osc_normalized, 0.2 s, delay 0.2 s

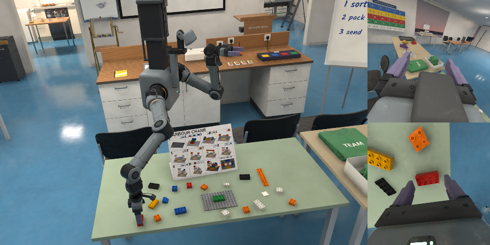R 124 -799 809, 0 0 -100, 38 -93 0, 75. L 518 127 1421, 99 -15 2, -15 -99 3, 94. Base. Camera 734 -1808 2014, -27 83 -50, 96 28 -6

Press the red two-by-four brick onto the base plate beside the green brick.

[-0.002, 0.000, -0.058, 0.000, 0.000, 0.000, -0.60, 0.000, 0.000, 0.000, 0.000, 0.000, 0.000, -1.00, 0.000, 0.000, 0.000]
